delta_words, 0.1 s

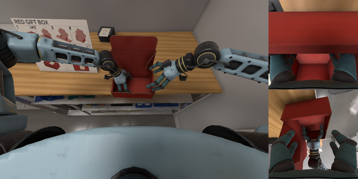R 92 376 258, -63 77 12, -19 -1 -98, 96, tips 19 -56 131, 19 56 131, -19 56 131, -19 -55 131. L -44 496 288, 35 94 -1, 5 0 100, 95, tips 19 56 132, 19 -56 131, -19 -56 131, -19 56 131. Base. Head 0 63. Camera 1359, 0 89 46, 100 0 0

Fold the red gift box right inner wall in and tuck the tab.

R right 1 up 1 away 3 ccw 1 open 1t500500500i500500500m500500500r500503501 L down 10 away 1 tipright 1 close 15t501497501i500509502m500500500r500499500 B500500500 E500500
